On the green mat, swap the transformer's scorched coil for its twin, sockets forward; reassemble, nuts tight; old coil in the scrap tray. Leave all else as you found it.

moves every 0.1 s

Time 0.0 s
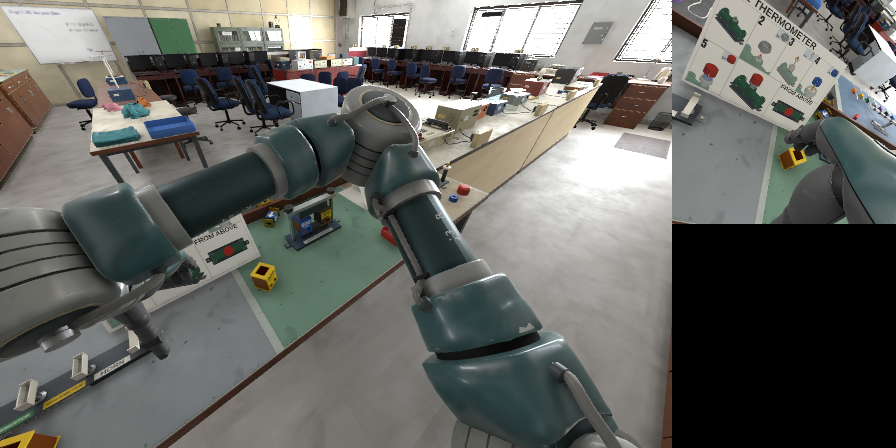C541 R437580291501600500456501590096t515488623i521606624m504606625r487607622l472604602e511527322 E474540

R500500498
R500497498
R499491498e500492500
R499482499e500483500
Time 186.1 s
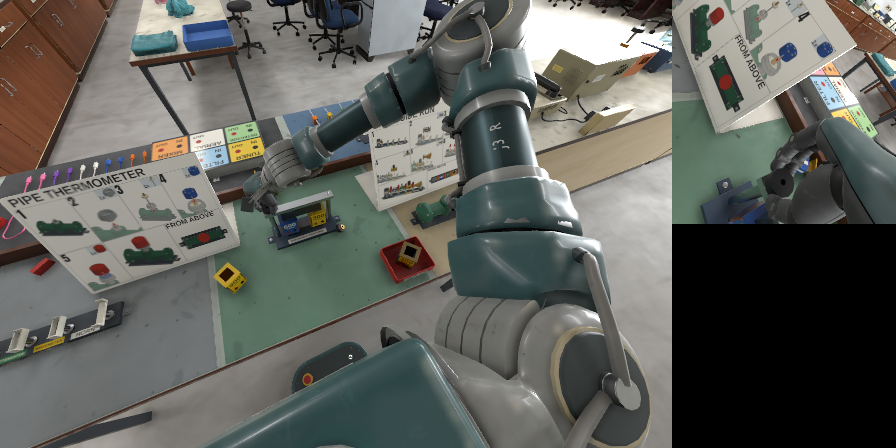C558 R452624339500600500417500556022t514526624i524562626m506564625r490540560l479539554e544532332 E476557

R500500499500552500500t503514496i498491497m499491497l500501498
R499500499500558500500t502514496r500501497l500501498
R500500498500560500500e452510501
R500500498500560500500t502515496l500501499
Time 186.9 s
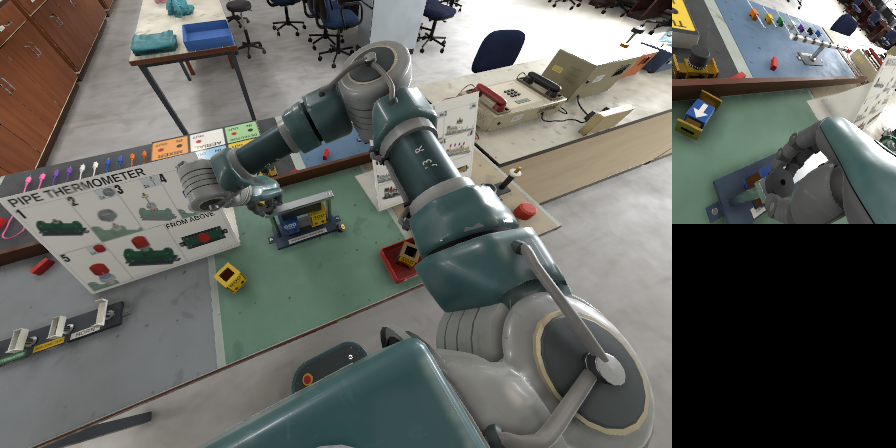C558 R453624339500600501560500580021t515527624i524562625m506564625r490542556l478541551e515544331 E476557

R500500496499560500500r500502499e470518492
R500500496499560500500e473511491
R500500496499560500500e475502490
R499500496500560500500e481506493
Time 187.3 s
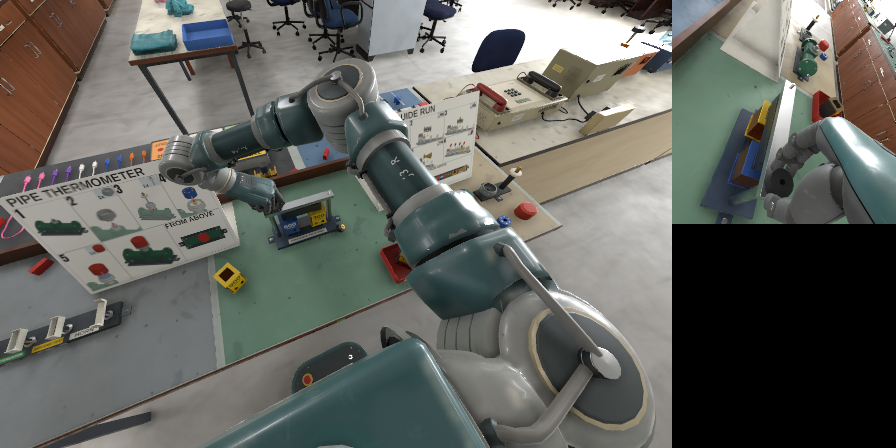C558 R453623339500600501600499509021t516526624i524562625m506563625r490543556l478541551e504547328 E476557

R499500497500560501500
R499500497499560501500
R499500497499559501500t499515496
R499500497500559501500
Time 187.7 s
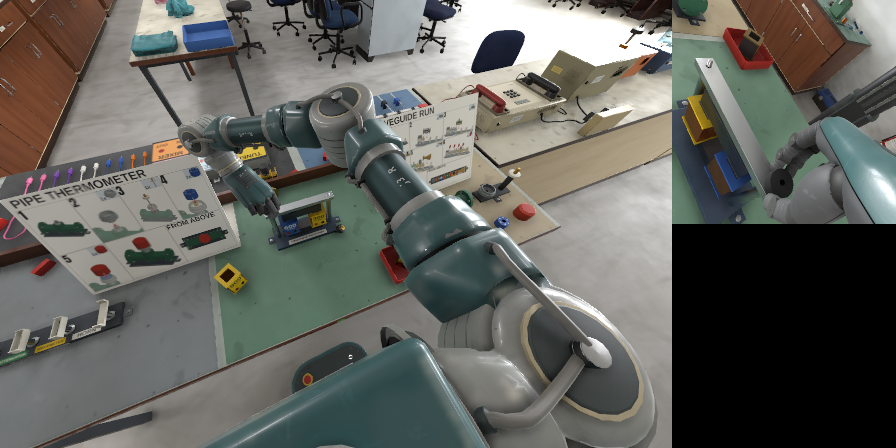C558 R453625339501600500575500433021t515526624i524562625m506563625r490543556l478541551e504555328 E476557

R499500498500560501500
R499500498500560501500e537506511
R499500498500560501500
R499500498501560501500t501514497i499493498m500494498
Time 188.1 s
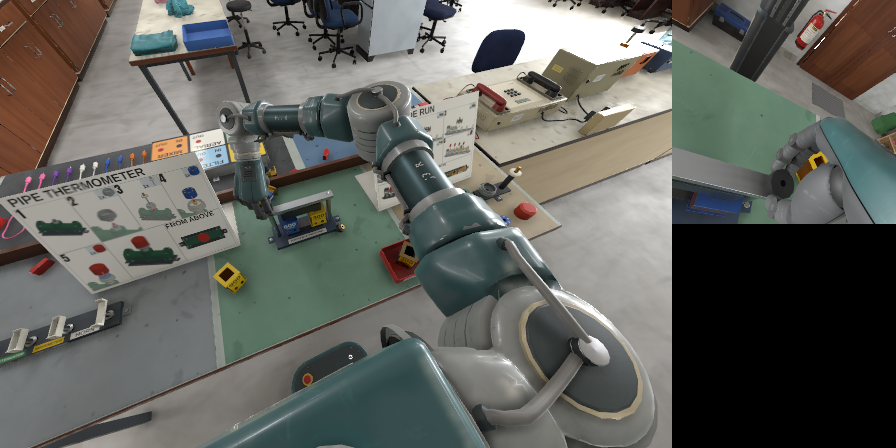C558 R453624339500600500501500400021t514526624i524561625m506563625r490543556l478541551e518556332 E476557

R499500499500560501500t501516496i499492498m500493497
R499500499500560501500t501510497i499495498m500495498
R499500500500560500500t502512497i499494498e552487501
R499500500500557500500t503514497m500493498
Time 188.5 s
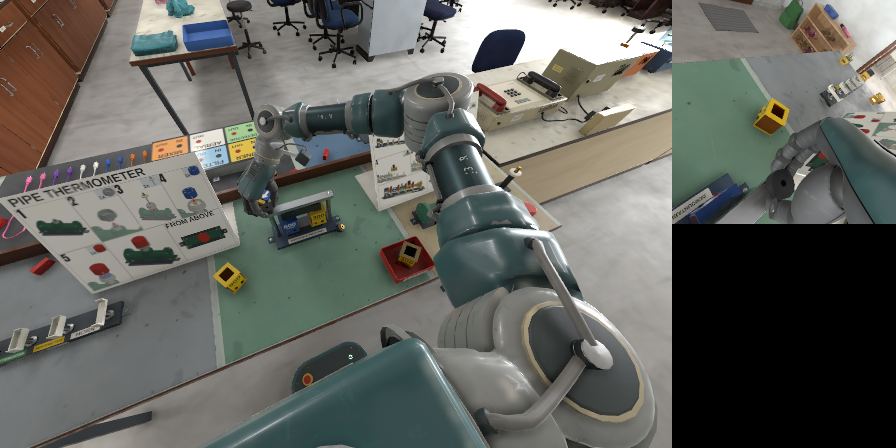C558 R452624339501600500427501431021t513526624i524561625m506564625r490543556l478541551e539554335 E476557

R499499500500552501500t503516496i498493498m500492497
R500499500501545501500
R500500499501528501500i498492497
R500500499501512500500
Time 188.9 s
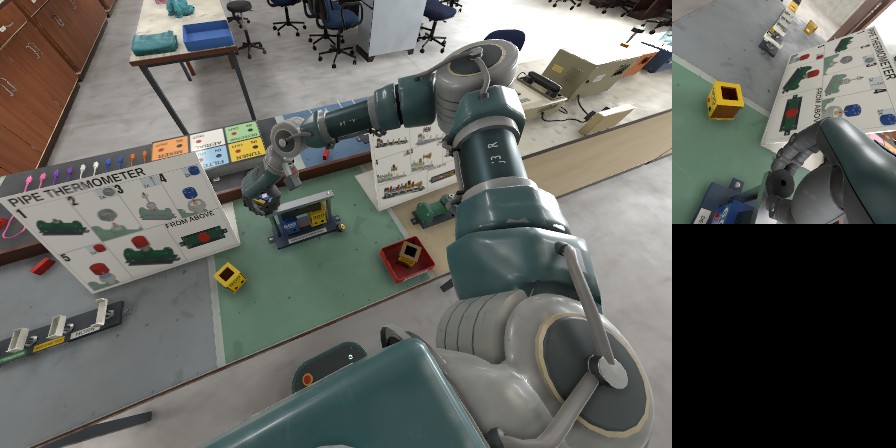C558 R452624339499600500403499476021t514526624i524561625m507564625r490543556l478541551e549544333 E476557

hold
Rt503509498i499494499m499494498
Rt503511497i499494498m499493497
R500499499500498500500t501506499i499497499m500496499
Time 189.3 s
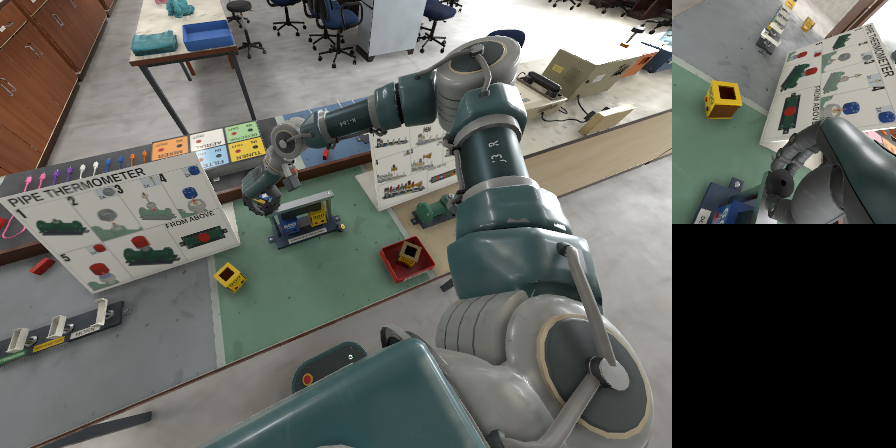C558 R452624339500600500403500477022t514526624i524562625m506564625r490543556l478541551e549543333 E476557

R500499499500497500500t499500500i500499500m501500500
R500499499500492500500t499499500i500501500m501501500
R500499499500486500500t499499500m500502500
R500500499500474499500t499498499i500501499
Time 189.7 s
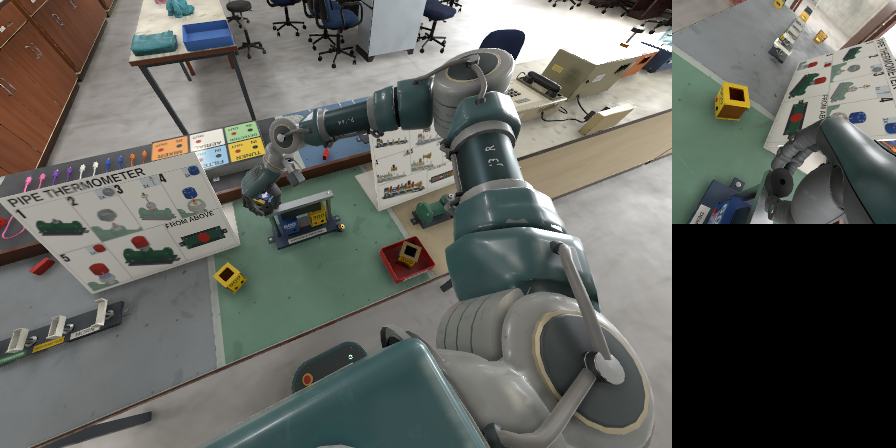C558 R452624339500600500407500463026t514525624i524565626m507566626r490543556l478541551e549546334 E476557

R500500499500459499500t500497500i500502500m500502500
R500500498500447499500t500496500i499507499m500506499r500498504l500500502
R499500498500442500500t501498500i499507499m500507499l500499503
R499500498500441500500t501500500r500498507l501498506
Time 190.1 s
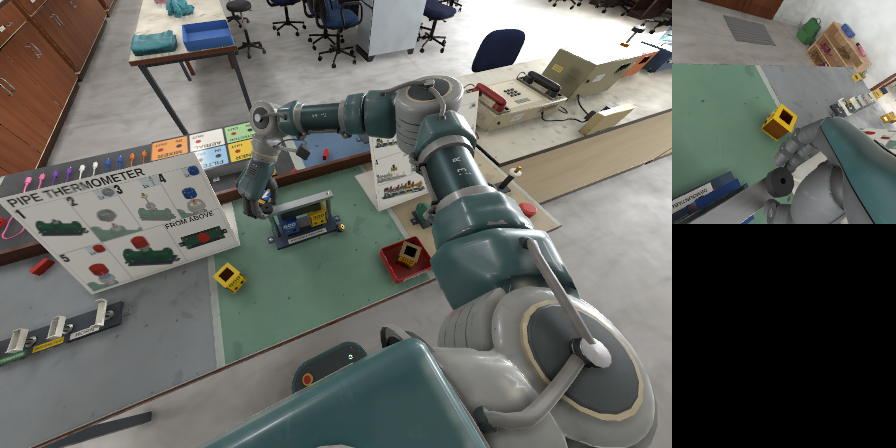C558 R452624339500600500454500411036t514521624i523572625m507572625r490541559l478541553e536555334 E476557

R499499497500442500500i500501500m500501500r500500504
R500499497500442499500r500500504l500500503
R500499498501442499500l500500502
R500500499501442499500r500500502
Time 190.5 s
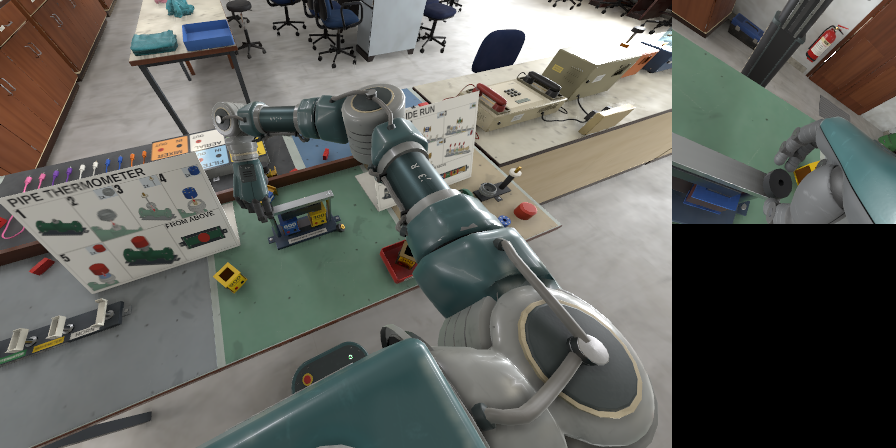C558 R452624339499600499532500405035t515522624i523572625m507573625r490541564l478540558e516557332 E476557

R500499499501442499500
R500499499501441499500r500499501l501500501e467488489
R500499499502441499500r500499501
R500499499502442499500
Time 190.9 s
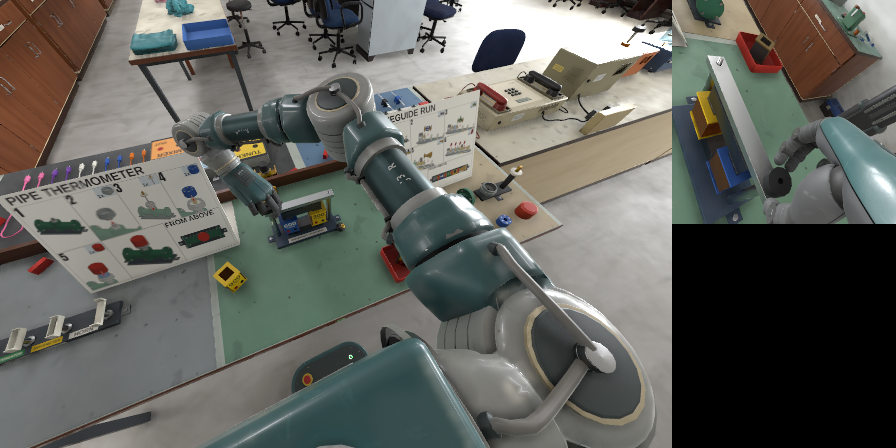C558 R453623339500600500591500458035t515522624i523572625m507572625r490540565l479539559e503552328 E476557

R500499499501442500500r500500501
R500500499500442500500
R500499499500442500500
R499499499500443500500
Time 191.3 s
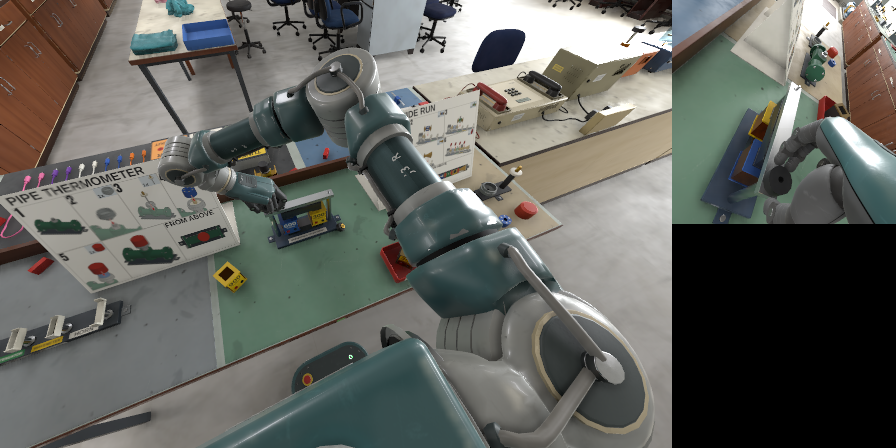C558 R453623339500600500593500536035t515522624i523572625m507572625r490540566l479539559e504545328 E476557

R499499499501443499500
R499499499501443499500
R500499499500442500500e533488509
R500500499500443500500
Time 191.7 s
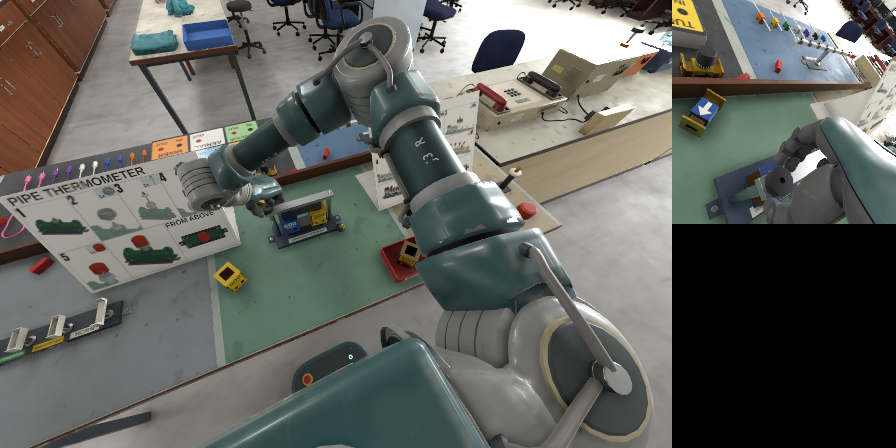C558 R453624339500600500539500592035t515522624i523572625m507572625r490540566l479539559e513539330 E476557

R500500499500443500500
R499500499501443500500
R499499499500442500500
R500499499500442500500
